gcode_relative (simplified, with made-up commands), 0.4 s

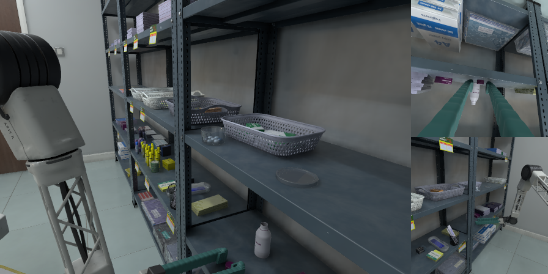R 1037 326 28, 52 81 -27, -84 55 0, 52. Camera 1171 -335 644, -30 91 -27, 95 32 1

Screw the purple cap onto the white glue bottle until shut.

G91 G1 X-0.2 Y-0.1 Z-0.1 A0.0 B0.0 C0.0 S12.2
